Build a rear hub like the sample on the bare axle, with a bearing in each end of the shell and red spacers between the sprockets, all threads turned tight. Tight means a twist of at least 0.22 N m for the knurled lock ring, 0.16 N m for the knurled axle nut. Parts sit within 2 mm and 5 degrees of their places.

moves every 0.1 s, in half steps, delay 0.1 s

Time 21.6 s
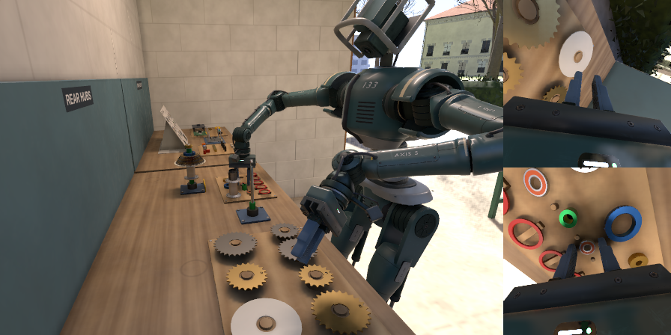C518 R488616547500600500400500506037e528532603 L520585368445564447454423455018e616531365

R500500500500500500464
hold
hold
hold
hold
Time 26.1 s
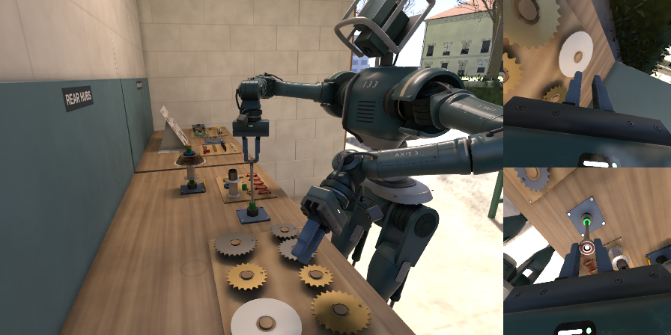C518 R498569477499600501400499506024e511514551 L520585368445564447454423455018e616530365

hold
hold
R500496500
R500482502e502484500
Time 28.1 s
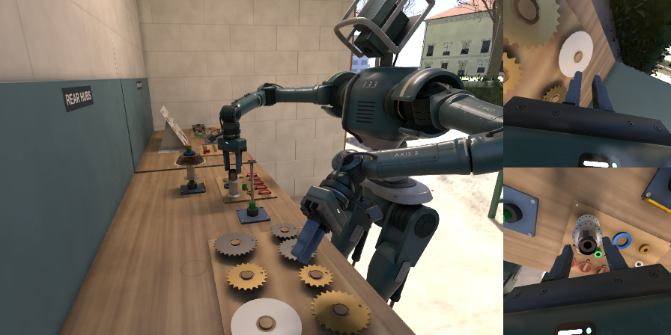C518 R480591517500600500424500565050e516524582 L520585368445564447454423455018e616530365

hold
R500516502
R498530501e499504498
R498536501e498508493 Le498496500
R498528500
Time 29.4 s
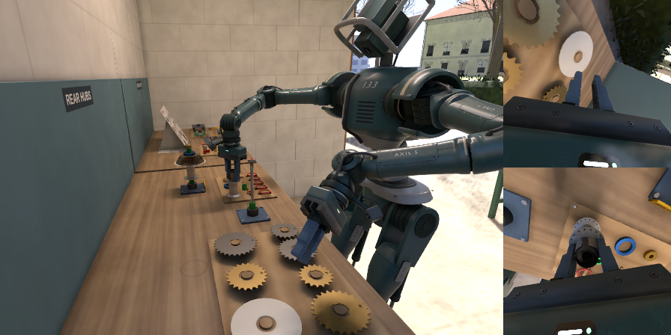C518 R480599518500600500424500565034e515526582 L520585368445564447454423455018e615530365

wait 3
R500480500
R500454500
R500420494
R503400486
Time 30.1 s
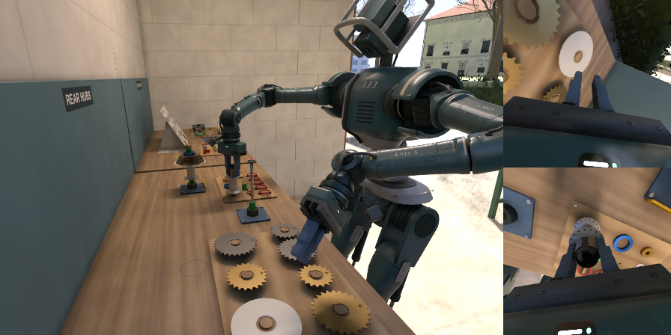C518 R480593518501600500424500565034e515525582 L519585368445564447454423455018e615530365

R511398466500498500500
R518410443e489458462
R522418429500496500500e486454447
R521420423500496500500
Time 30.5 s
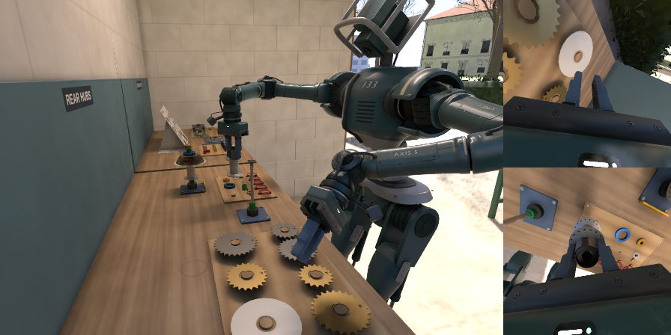C518 R482573509500600500423500564034e514516579 L520585368445564447454423455018e615530365

R523424423500496500500
R523426423500494500500
R522426427
R521432433500496500500
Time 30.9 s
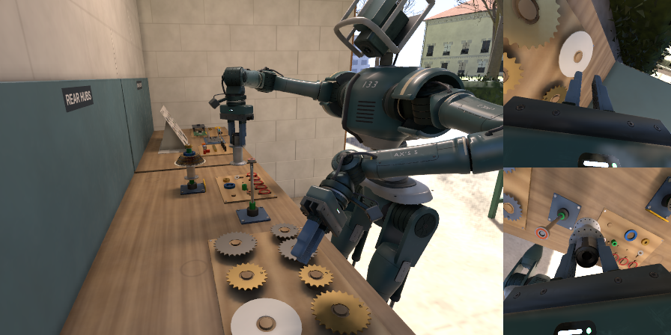C518 R487557493500600501421500561034e512508565 L520585368445564447454423455018e615530365

R514450450
R508468467498498500500
R503486486
hold
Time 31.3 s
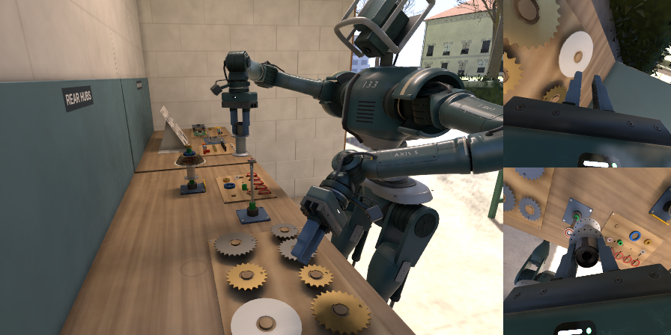C518 R490548484501600500420500560034e513503555 L520585368445564447454423455018e615530365

hold
hold
R513498491e501492494
R528500480e503488488
R538500470500500502500
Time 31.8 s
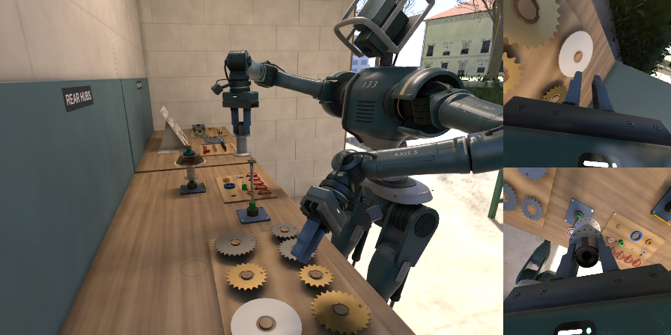C518 R491548483501600500420501560034e513503554 L519585368445564447454423455018e615530365

R538502470
R528506480500500502500
R515512491
R502516499
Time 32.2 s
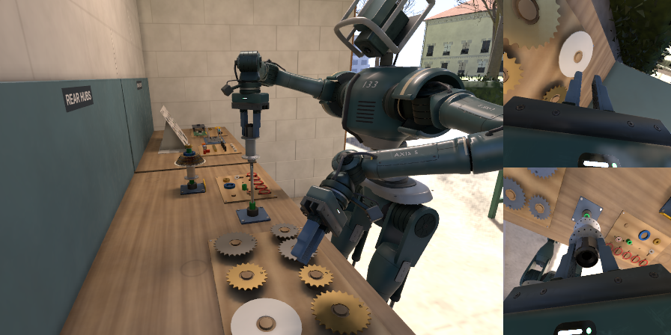C518 R498549478499600500420499560034e513502551 L520585368445564447454423455018e615530365

R500520500
R500532500
R500548500
R500574500
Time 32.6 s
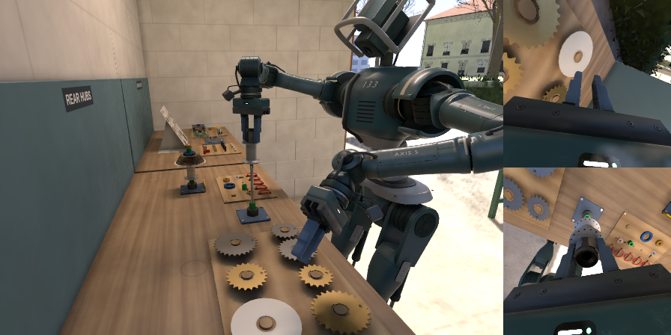C518 R499554477499600500420499560034e512504551 L520585368445564447454423455018e615530365

R498580500
R498588501e493538502
R498592501e494538499
R498594501e495542497
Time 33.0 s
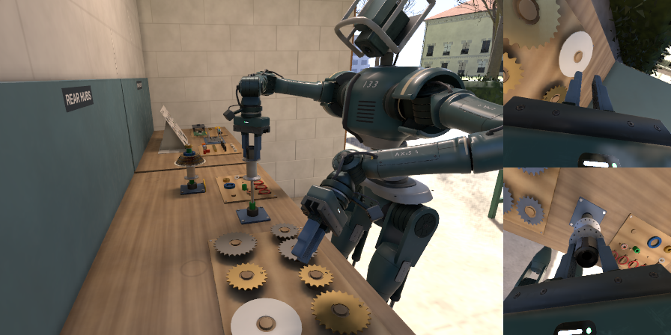C518 R498569477499600499420500560034e511511552 L520585368445564447454423455018e615530365

R500592502e495544495
R500578502
R500562502
R500544502
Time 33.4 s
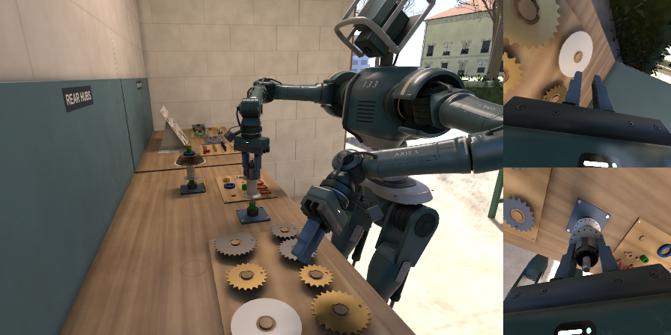C518 R498582477499600499420500560034e510518552 L520585368445564447454423455018e615530365

R500534502
R500526502
R500524502
hold
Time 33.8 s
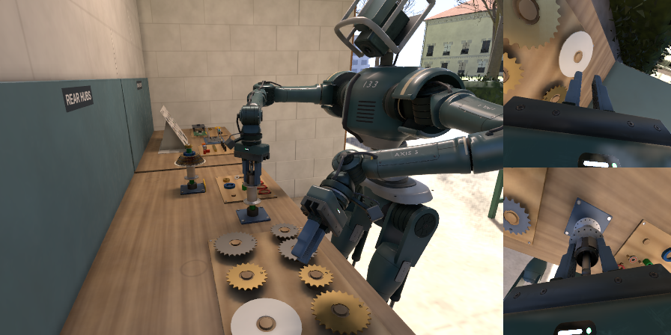C518 R498588477499600499420500560034e510521551 L520585368445564447454423455018e615530365

R500518502
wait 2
R500512502
R500506502
R500502502
R500500502
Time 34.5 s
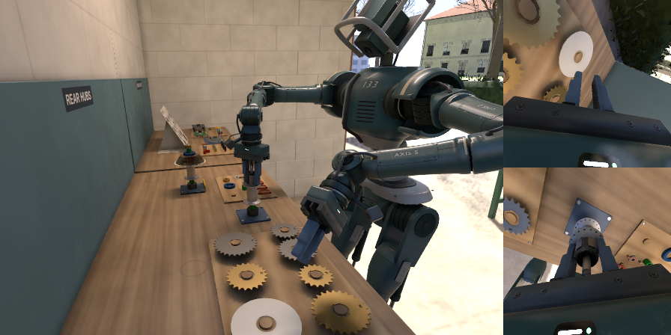C518 R498588477499600500420500560034e510521551 L520585368445564447454423455018e615530365

R500498502
R500500500500500500510
R500500500500500500509
hold
hold
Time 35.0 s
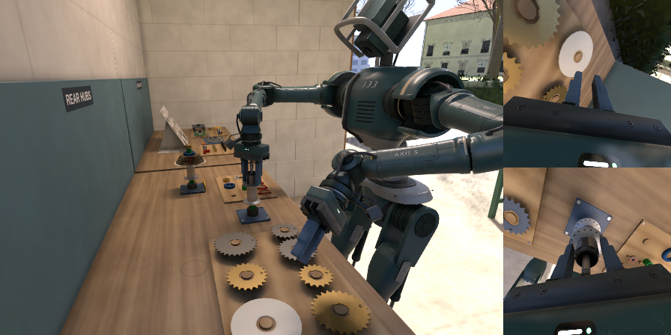C518 R498588477499600499420500560043e510521551 L520585368445564447454423455018e615530365

R500496500
R500480500
R500458500
R500428500e503458505
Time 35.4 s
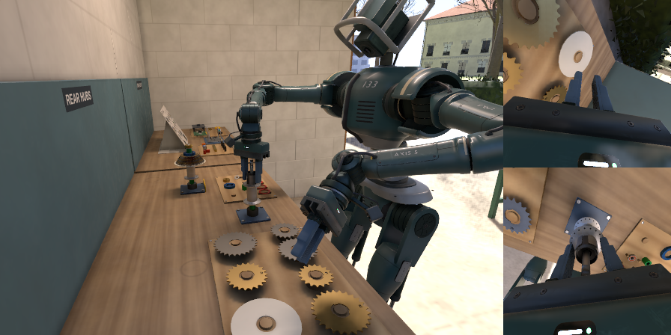C518 R498585478500600500420500560043e510520551 L520585368445564447454423455018e615530365

R500406500
R500400500
R500408502500500500494
R498434516500496500500
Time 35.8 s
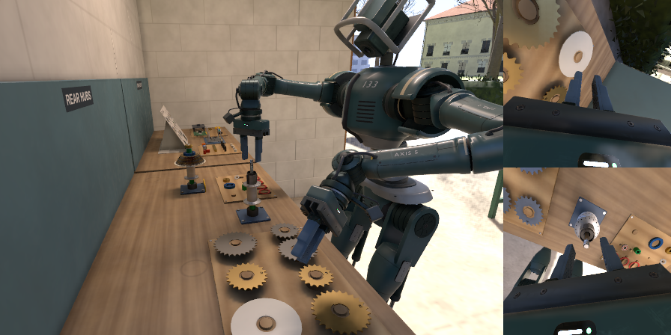C518 R498566478499600499420500560042e511511552 L520585368445564447454423455018e615530365

R498462534500492500500
R496488565500486500500e505490561
R494506589502482500500
R495536594502482499500
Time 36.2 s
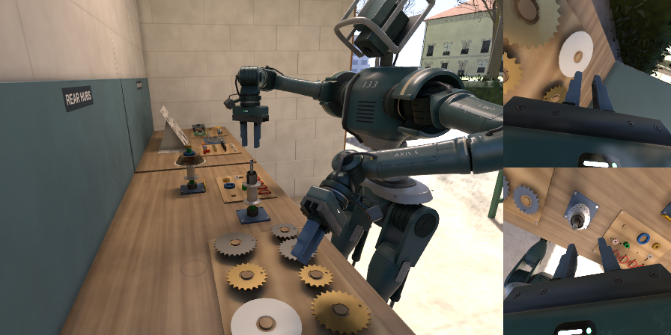C518 R498559487499600500416499554037e512507559 L520585368445564447454423455018e615530365

R496562581500484498500
R496582565500486500500
R496590557502488500500
R495594552502490500500e510540542
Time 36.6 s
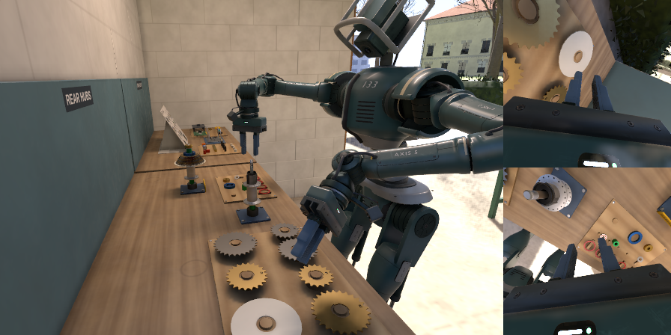C518 R497573503500600500410500544037e514513576 L520585368445564447454423455018e615530365

R495596552500490500500e513540540
R498594551500490500500e513538538
R498592551500490500500e515538532
R496588549500492500500
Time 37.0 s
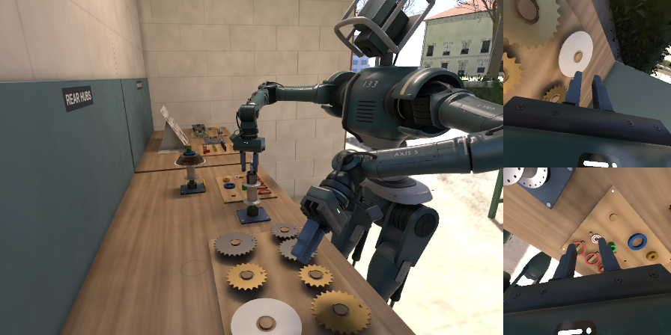C518 R496593514500600500407500537037e516522584 L520585368445564447454423455018e615530365

R497580545500492500500
R498560534500494500500
R499536522502496500500
R498516510
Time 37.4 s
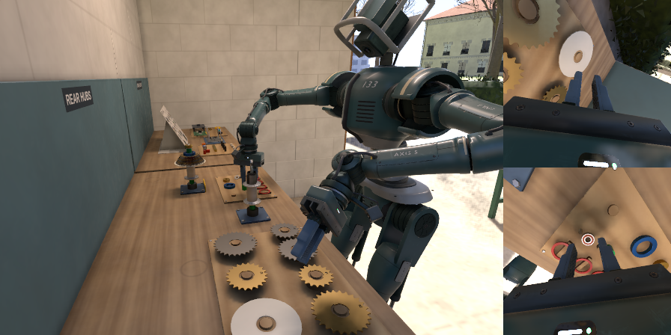C518 R495607523500600500405500532037e519529590 L520585368445564447454423455018e615530365

R500506502
hold
hold
R500514498498500500500
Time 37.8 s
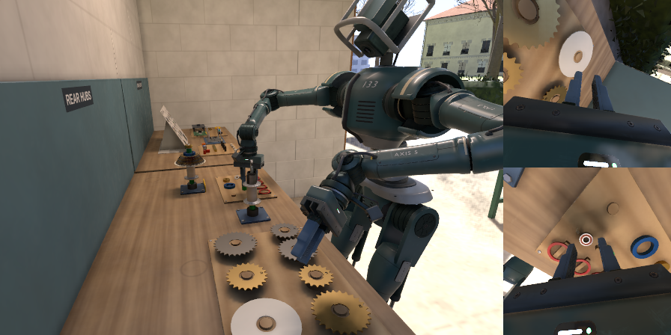C518 R495609523500600501405500531037e520530590 L520585368445564447454423455018e615530365

R502530499
R502534500
R502528500
R500518498
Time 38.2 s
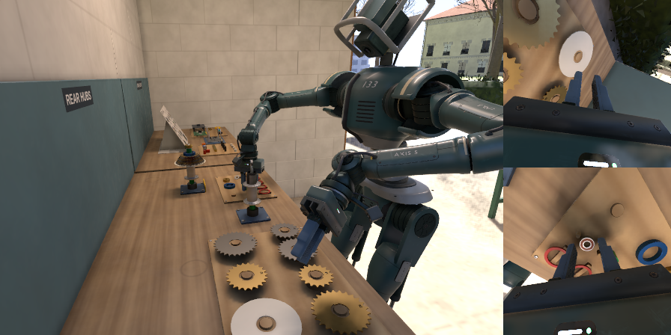C518 R496614523500600500405500531037e520532590 L520585368445564447454423455018e615530365

R500510500
hold
hold
R500500500500500500463
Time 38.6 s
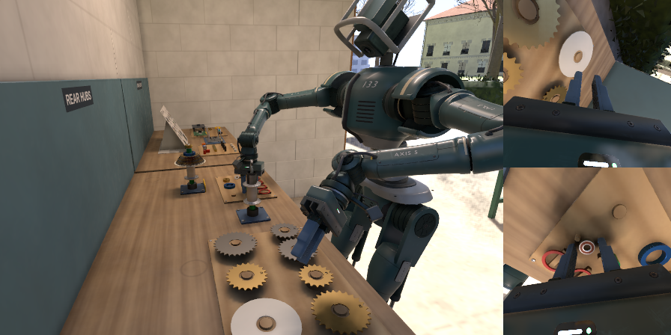C518 R496616523500600500405500531037e519534589 L520585368445564447454423455018e615530365

hold
hold
hold
hold
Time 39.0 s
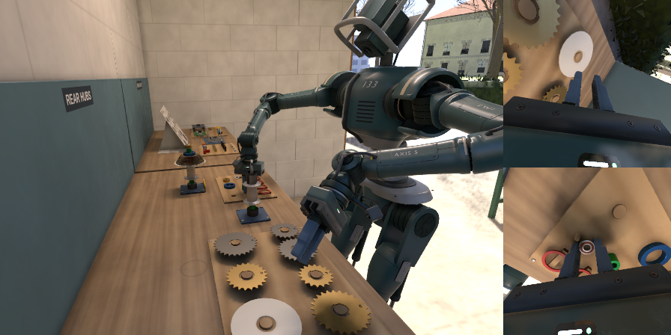C518 R496616523500600500405500531024e519534589 L520585368445564447454423455018e615530365

hold
R500476500 L500520500
R500452498e501472511 L501540502
R499426496e500460508 L503564505
R501414488 L505576505
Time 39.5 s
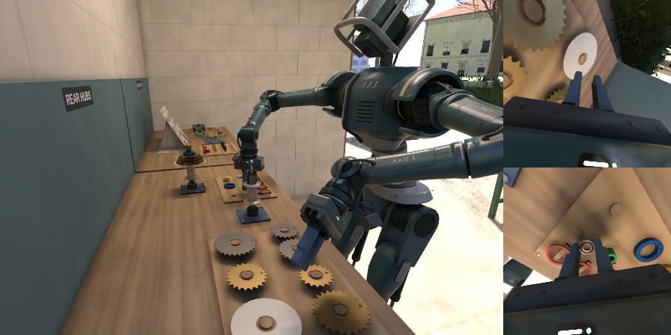C518 R496611523500600500405500531024e520531590 L520589369445564447454423455018e614531365

R501414463 L503566505500500498500
R504426435 L501542502
R504430417 L500518500
R506428411 L502506500
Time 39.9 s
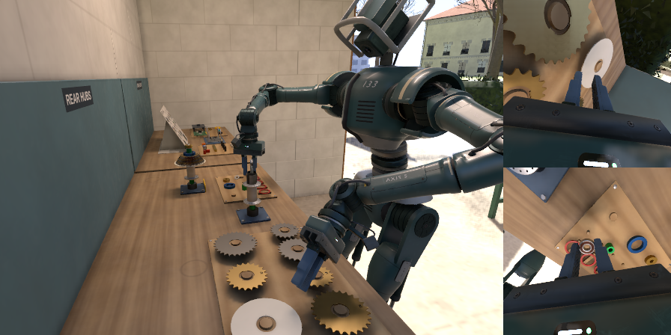C518 R496593514500600500405500532024e517524586 L520602369445565447453424455018e611535366

R506428411e476464424
R504428408498500500500e480464423
R504428408e485462418
R505428413
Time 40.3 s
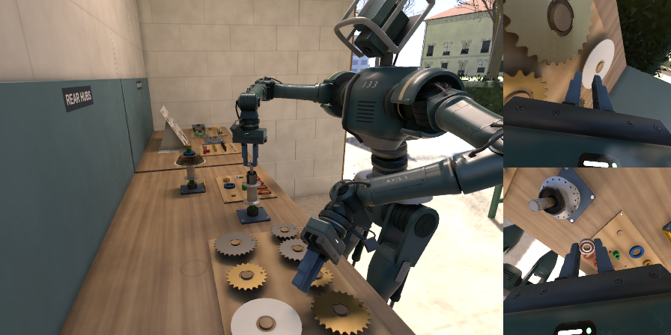C518 R497577495500600500405500532024e512517570 L520603369445565447454424455018e611535366

R505436423
R504450435
R502478457
R501500478
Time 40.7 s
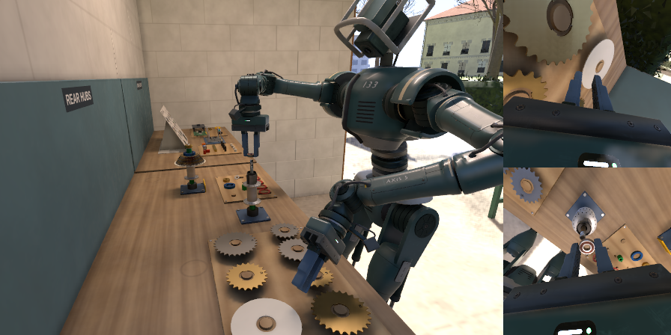C518 R498565479500600500405500532024e511511555 L520603369445565447454424455018e611535366

hold
R498504500
hold
hold
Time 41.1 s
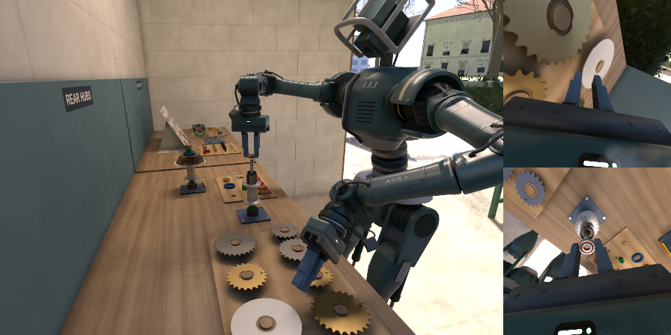C518 R498566478500600500405500532024e511511552 L520603369445565447454424455018e611535366

R500500500
hold
L500502500
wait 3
R500508500
R500516500502500500500
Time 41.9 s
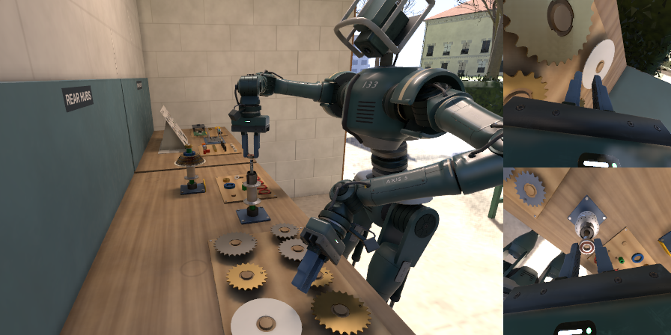C518 R498566478500600500405500532024e511511552 L520603369445565447453424455018e611536366

R500522500
R500520500
hold
R498504500500500500510
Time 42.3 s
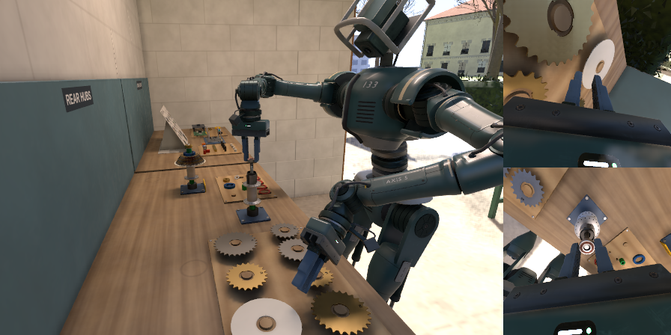C518 R498570478500600500405500532024e511513552 L520603369445565447454424455018e611536366

R498500500500500500507
R500500500
hold
hold
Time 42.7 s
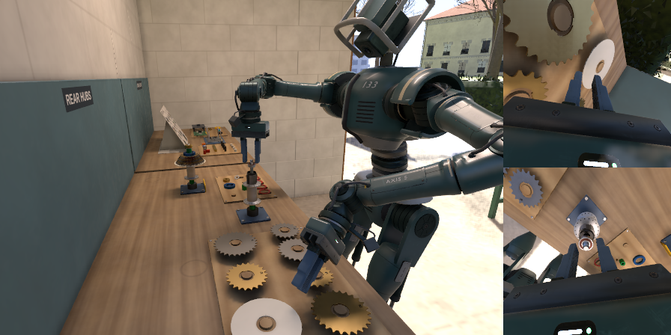C518 R498570478500600500405500532031e511513552 L520603369445565447453424455018e611536366

R500492500
R500484500
R500482500
R500486500502500499500
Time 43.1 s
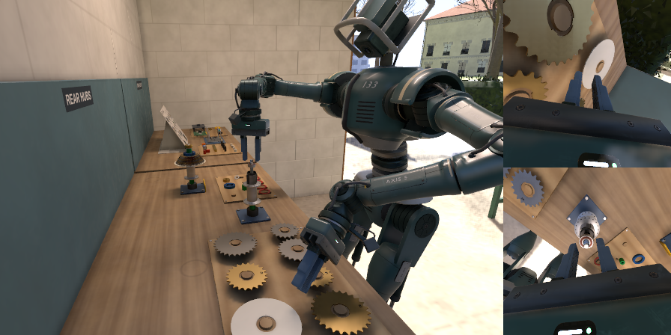C518 R498568478500600500405500532031e511513552 L520603369445565447454424455018e611536366

R500490500
R500496498500500500500
hold
hold
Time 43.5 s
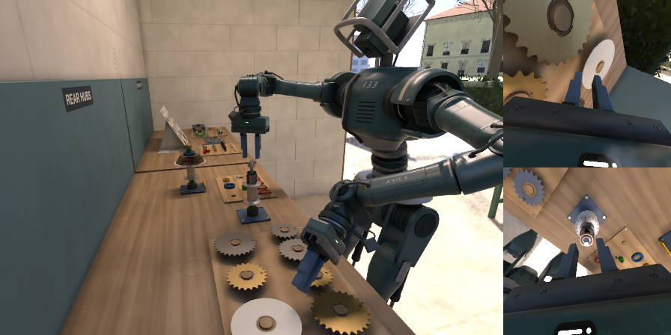C518 R498567477500600501405500531031e511512551 L520603369445565447454424455018e611536366

hold
R500500500500500500483
hold
hold
hold
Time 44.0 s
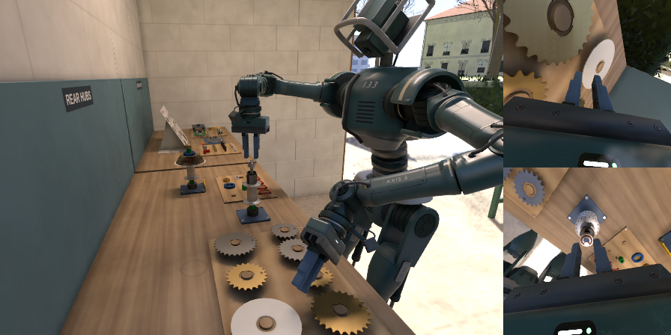C518 R498567477500600501405500532017e511512551 L520603369445565447454424455018e611536366

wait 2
R500508500
R500522500
R500538502
R498546501e498514500
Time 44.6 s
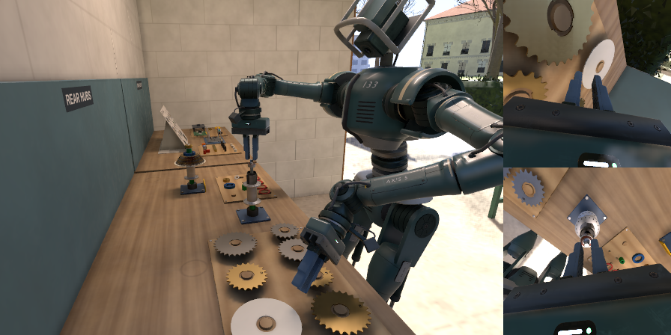C518 R498569477500600501405500532014e511513551 L520603369445565447454424455018e611536366

R500542500
R500542500
R500548500
R500548500
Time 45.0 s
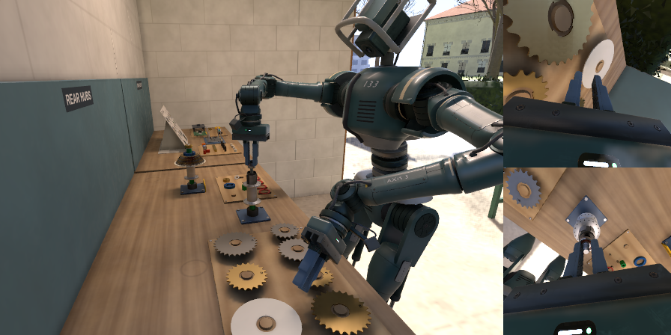C518 R498573478499600500405499532015e511514551 L521602370445564447454424455018e611535366

R500544500
R500542500
R500540500
R500536500
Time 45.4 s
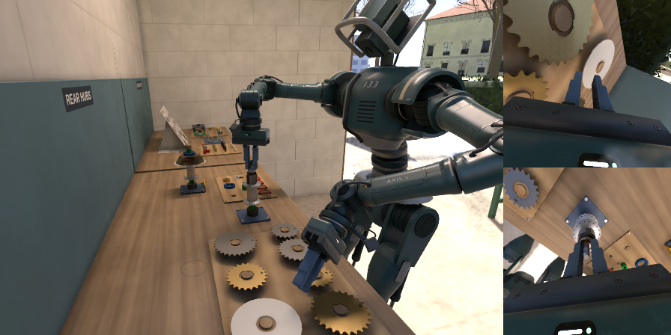C518 R498576478499600500405499532015e510516551 L521603370445564447454424455018e611535366

hold
hold
hold
R500534500
R500536500
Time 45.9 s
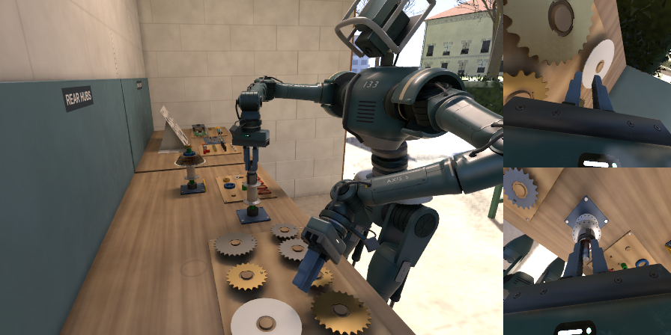C518 R498577478500600500405499532015e510516551 L521603370445564447454424455018e611535366

R500538500
R500538500
R500536500
hold
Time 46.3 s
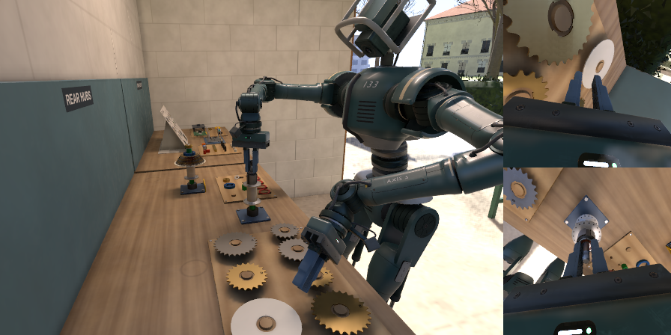C518 R498578478500600500405500532015e510517551 L521603370445564447454424455018e611535366

hold
L487512493
L477522486500500500500
L468532480
